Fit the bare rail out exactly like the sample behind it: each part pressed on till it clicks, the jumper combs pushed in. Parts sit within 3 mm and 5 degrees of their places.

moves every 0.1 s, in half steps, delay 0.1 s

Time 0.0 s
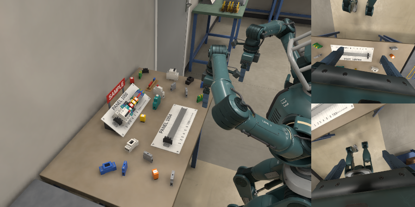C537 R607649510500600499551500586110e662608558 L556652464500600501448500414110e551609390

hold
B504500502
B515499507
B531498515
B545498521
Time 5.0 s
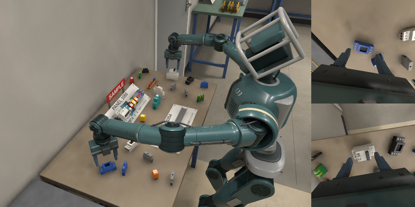C537 R527705623500600500596500471065e593641589 L444707426500600500591500542072e510638393

R500526500
R500512500
hold
hold
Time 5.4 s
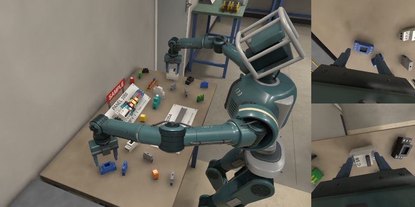C537 R527711623500600500596500471065e593643589 L444707426500600500591500542072e510638393

hold
R500500500500500500468
hold
hold
hold
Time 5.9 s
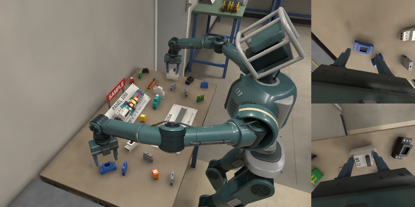C537 R527711623500600500596500471059e593643589 L444707426500600500591500542072e510638393

hold
hold
R501488498
R499464496
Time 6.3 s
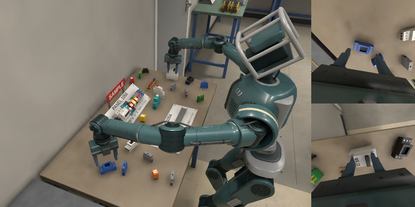C537 R527711623500600500596500471044e593643589 L444707426500600500591500542072e510638393

R497438478500502500500
R493418447
R491424412500502500500
R489444386
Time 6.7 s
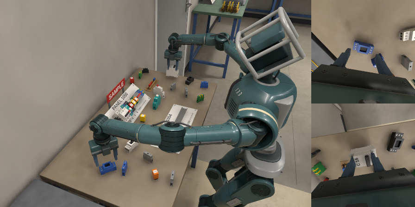C537 R527700617500600500596500470044e596638590 L444707426500600500591500542072e510638393

R490470373500502500500
R488488366e502474494
R487496364499502502500e489476490
R487498362e477480486
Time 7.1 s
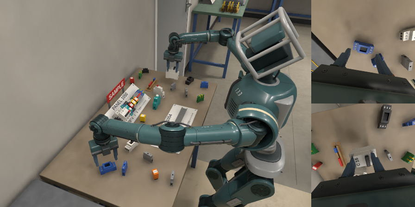C537 R525692592500600501595500469044e599631590 L444707426500600500591500542072e510638393

R487500364498504499500e467482480
R487500364e458482475
R487500362e452482468
R487498362499502502500e448482462
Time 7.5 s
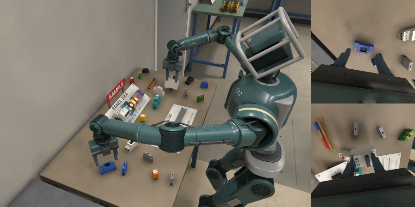C537 R523692564500600500594500467044e593627586 L444707426500600500591500542072e510638393

R487498364e441482456
R487498364e438482448
R489500363498502499500e435484439
R488500364e435486431
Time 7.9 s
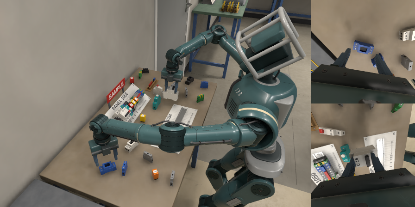C537 R520692535500600501594500466044e581623576 L444707426500600500591500542072e510638393

R488498364499502502500e437488425
R488498364499502502500e440490417
R488502364e441496409
R488508364497502501500e445502404
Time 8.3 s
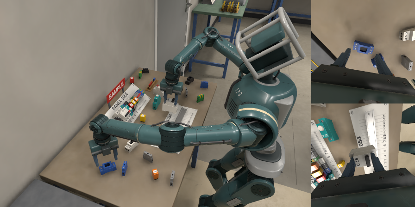C537 R518692507500600501594500465044e567621560 L444707426500600500591500542072e510638393

R490520373499502502500
R492534389
R494542420500502500500
R496540458
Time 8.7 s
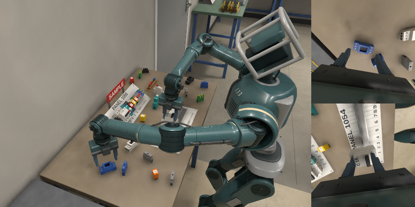C537 R516696481500600501593500463044e557623540 L444707425500600500591500542072e510638393

R498526489
R500512500
hold
R500498500
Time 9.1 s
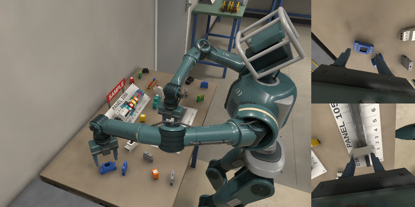C537 R516702475500600500593500463044e554627535 L444708426500600500591500542072e510638393

hold
hold
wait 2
R500506489
R500514481498500499500
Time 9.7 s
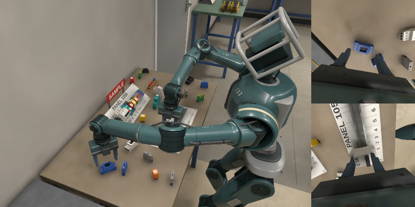C537 R516703475500600500593500463044e554626535 L444707426500600500591500542072e510638393

R500520481
R500518487
R500516494
R501514498
